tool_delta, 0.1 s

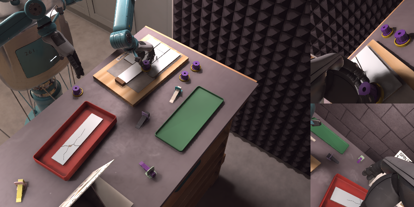R -333 880 871, 0 100 0, 69 0 -72, 96, tips 15 -12 123, 21 106 124, 4 106 125. L -77 1067 1059, 0 100 1, -67 0 -74, 21, tips 15 -29 124, 24 -65 125, 6 -64 124. Base. Camera 1130, -3 79 62, 100 3 0

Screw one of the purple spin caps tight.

R500500500500500500500 L501499500500500554485t502482495i498508498m500506498 B500500500
